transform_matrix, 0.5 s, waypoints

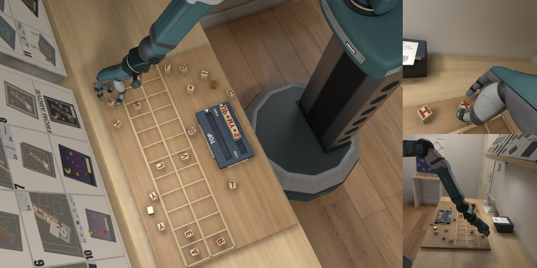R 756 -125 53, 28 31 -91, 75 -66 1, 19, tips 15 23 124, 16 71 126, 6 44 74. Base. Camera 753 526 1206, -17 -35 -92, -92 38 2
matrix: 0.599 0.751 0.276 0.756 0.686 -0.660 0.305 -0.125 0.412 0.007 -0.911 0.053; gripper: 0.019; thumb: 0.015 0.023 0.124; index: 0.016 0.071 0.126; middle: 0.006 0.044 0.074
base: 0.000 0.000 0.000

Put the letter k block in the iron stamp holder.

matrix: 0.166 0.986 0.003 0.757 0.986 -0.166 -0.018 -0.123 -0.018 0.006 -1.000 0.059; gripper: 0.020; index: 0.015 0.071 0.126
